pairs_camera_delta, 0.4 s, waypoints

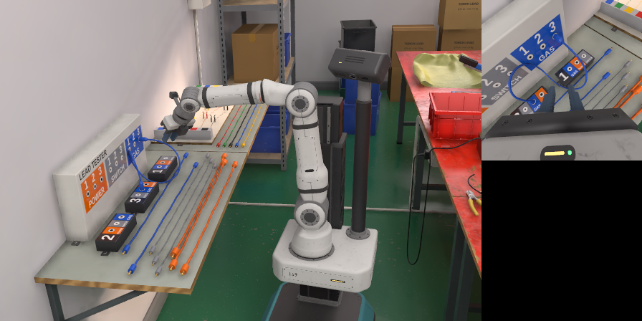R -263 -81 1937, -44 55 71, 75 -22 63, 25. Base. Camera 897, -5 -91 -41

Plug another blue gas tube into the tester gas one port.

position x=+42 y=-20 z=+98 rotation rx=-6.0 ry=+31.3 rz=+7.5 | base forward=+0 left=+0 turn_left=+0.0
